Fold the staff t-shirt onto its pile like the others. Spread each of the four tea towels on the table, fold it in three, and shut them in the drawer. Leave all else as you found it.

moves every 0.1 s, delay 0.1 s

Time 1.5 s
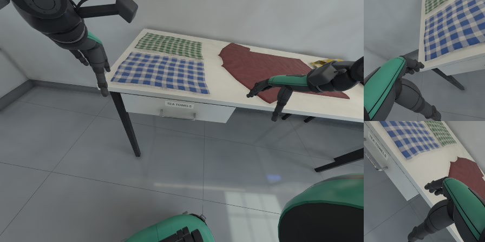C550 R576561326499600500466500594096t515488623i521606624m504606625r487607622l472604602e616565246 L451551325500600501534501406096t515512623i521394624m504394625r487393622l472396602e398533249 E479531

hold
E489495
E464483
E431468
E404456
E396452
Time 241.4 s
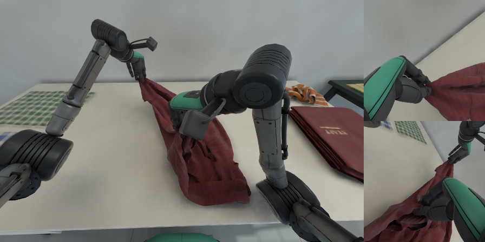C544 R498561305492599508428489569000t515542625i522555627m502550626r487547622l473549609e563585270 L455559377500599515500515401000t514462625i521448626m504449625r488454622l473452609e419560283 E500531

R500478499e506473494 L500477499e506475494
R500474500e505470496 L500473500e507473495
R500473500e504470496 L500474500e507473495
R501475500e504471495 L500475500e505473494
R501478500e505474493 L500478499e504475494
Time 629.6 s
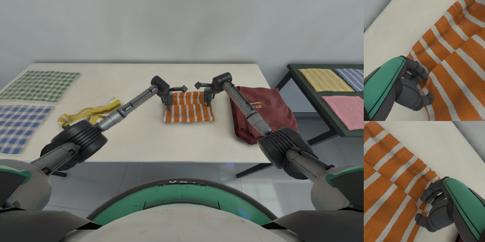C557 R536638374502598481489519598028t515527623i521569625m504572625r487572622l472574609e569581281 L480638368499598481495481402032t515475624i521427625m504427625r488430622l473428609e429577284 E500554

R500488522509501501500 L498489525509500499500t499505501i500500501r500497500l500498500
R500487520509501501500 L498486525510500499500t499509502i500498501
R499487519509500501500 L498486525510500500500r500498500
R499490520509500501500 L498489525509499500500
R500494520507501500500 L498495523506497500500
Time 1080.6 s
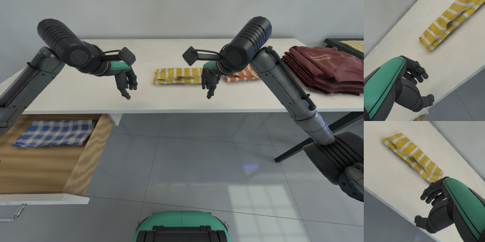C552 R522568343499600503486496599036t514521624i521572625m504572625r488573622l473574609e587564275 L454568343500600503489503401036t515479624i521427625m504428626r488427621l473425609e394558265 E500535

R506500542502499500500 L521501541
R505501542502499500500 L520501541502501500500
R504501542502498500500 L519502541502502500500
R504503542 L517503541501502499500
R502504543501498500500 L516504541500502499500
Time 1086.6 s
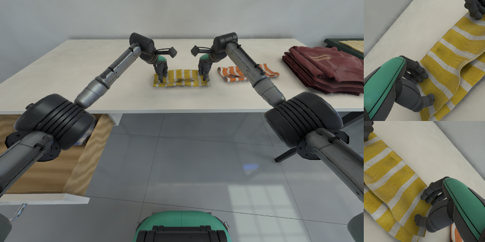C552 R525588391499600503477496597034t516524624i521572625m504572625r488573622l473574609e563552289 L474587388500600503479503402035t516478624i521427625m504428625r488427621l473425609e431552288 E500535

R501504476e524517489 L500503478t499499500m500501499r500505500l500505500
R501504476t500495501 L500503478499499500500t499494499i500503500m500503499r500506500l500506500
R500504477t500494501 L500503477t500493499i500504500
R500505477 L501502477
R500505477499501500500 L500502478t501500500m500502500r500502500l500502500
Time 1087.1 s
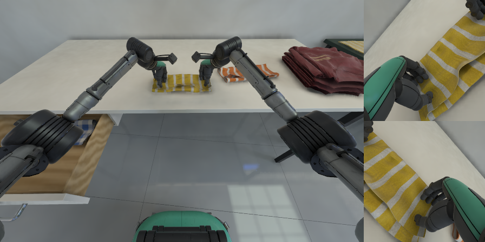C552 R525588380499600504477496597034t515523624i521572625m504572625r488573622l473574609e573560284 L474587377500600503480503402026t515471623i521430625m504430625r488433621l473431609e422559283 E500535

R501505477t500494500 L500502478t500502501r500502500l500503500
R501505477 L500502478t500503501i500501500r500502500
R501505477t500493500 L500502478t500503501r500502500
R501505476t500493501 L500502478m500501501l500501500
R501505476 L500502477l500501500e486505491
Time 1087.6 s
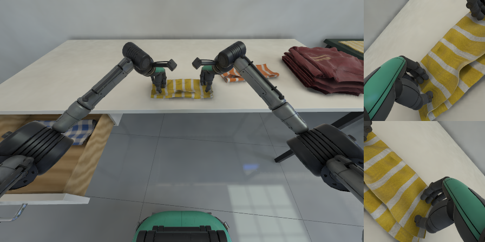C552 R526588370499600504478496597036t515522624i521572625m504572625r488573622l473574609e579564279 L474587367500600503480503402025t515472624i521430625m504432625r488436621l473434609e417562279 E500535

R501505477t500500501i500499500r500496500l500496500 L500502477499499500500r500501500e486504491
R501505477t501506500i500496500m500498500r500495500l500495500 L501502477m500501500l500501500
R500505477t501509498i500494499m500497499r500495500 L501502478r500501500
R500505477t501504499m500496499r500496500l500496500 L500502478
R500504476t500499501i500498500m500497500r500496500l500496500 L500502478
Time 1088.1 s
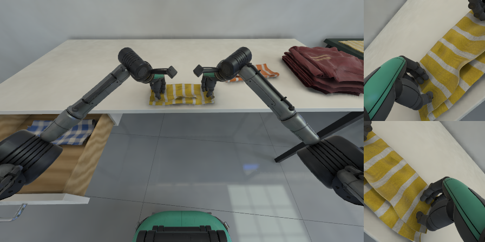C552 R526588358499600504478496597022t515532622i521567625m504570624r488567622l473569609e586568273 L474587355500600503481503402026t515472624i521431625m504432625r488437621l473435609e410565274 E500535

R501503476t500495502 L500502478
R501503477499501499500e512502490 L500502478
R501504479m500498500r500498500l500498500 L500502479
R500504482 L500502482
R500504486 L500502487
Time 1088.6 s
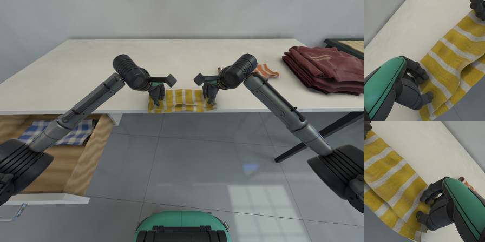C552 R526588348499600504479496598022t515531623i521567625m504568625r488563622l473565609e591569268 L474587345500600503481503402026t515472624i521431625m504432625r488437621l473435609e405566269 E500535

R500504491r500499500 L500502492
Rt500495501 L500502496
hold
L500502499
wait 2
R500504498
R500504496 L500502499
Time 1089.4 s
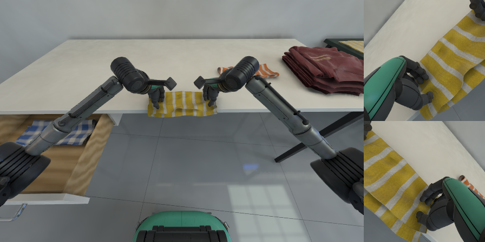C552 R526588346499600503479497598022t515530623i521567625m504568625r488562622l473565609e592570267 L474587343501600503481503402026t515473624i521431625m504432625r488437621l473435609e405567268 E500535

R501504494 L500502498
R501504493 L500502497
R500504493 L500502497
R500504493
R500504494 L500502498
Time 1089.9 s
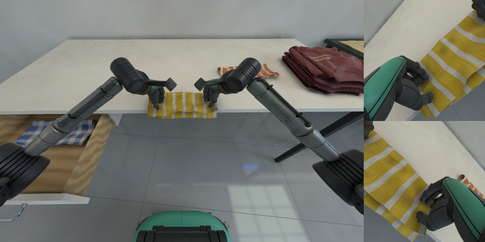C552 R526588343499600503479497598022t515530623i521567625m504568625r488562622l473565609e593570266 L474587342501600503481503402027t515474624i521431625m504432625r488437621l473435609e404567268 E500535

R501504495
hold
hold
R500503499
hold
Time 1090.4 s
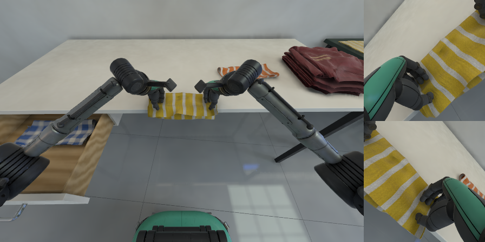C552 R526588342499600504479496598026t515527624i521567625m504568625r488562622l473565609e594570265 L474587342501600503481503402027t515474624i521431625m504432625r488437621l473435609e404567268 E500535

hold
R500500499t500495501i500505501m500504501r500505501l499504501
R500496499t500483502i500517502m500516502r500518502l498518501
R501489499501500501500t500473501i500527501m500522502r500532500l497527499
R501481498502500501500t500475499i500525499m500525499l499524497
R501483496505500501500r500515499l502514496
R500490494509500501500m500509499r500508499l502508496
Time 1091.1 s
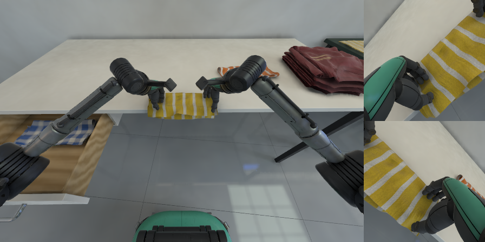C552 R527583341498600505479495598080t515499625i521595626m504593626r488593622l470593608e595569265 L474587341500600503481503402027t515474624i521431625m504433625r488437621l473435609e404567268 E500535

R500498490512501502500m500503500
R500500486513501503500
R499502484514501503500
R499502483515500503500
R499503482514500503500
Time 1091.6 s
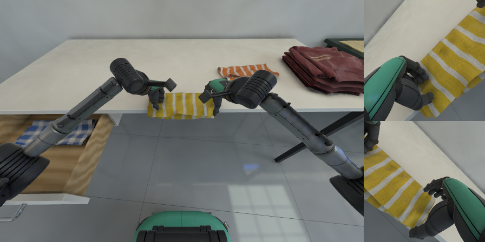C552 R527581336495596527481472594088t515496624i521598625m504598625r487599622l473595607e602572254 L474587341501600503481503402027t515474624i521431625m504433625r488437621l473435609e404567268 E500535

R499502483514501503500
R499503486514501503500
R499504490514501503500
R499508492514501503500
R498511493515501503500e504506476
